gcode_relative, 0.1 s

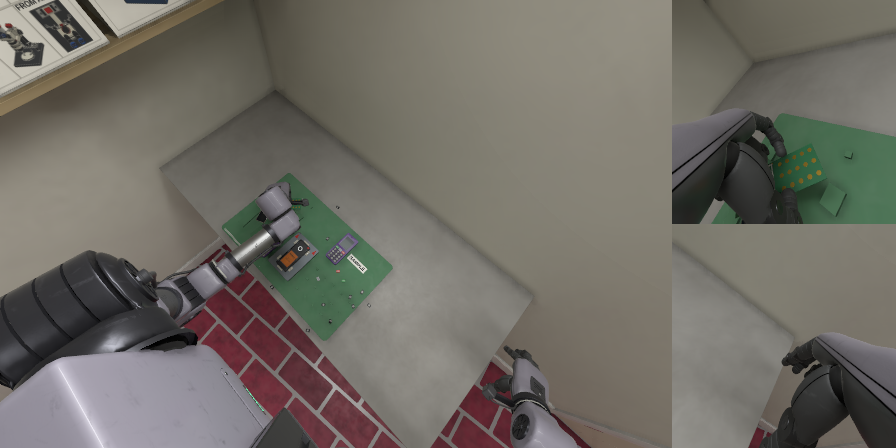R 428 -319 131, 0 0 -100, 100 0 0, 96, tips 15 -12 123, 26 105 124, 5 106 125, -16 106 122, -40 102 103. L 378 446 69, -2 -6 -100, -56 -83 6, 22, tips 15 -20 108, 23 -72 109, 5 -44 66, -12 -42 58, -28 -39 53. Base. Head 45 68. Camera 201 40 889, 27 27 -92, 70 -71 0

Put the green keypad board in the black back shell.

T2 G91 G1 X-6.1 Y-7.0 Z1.3 A-0.1 B0.2 C-7.4 S7.4
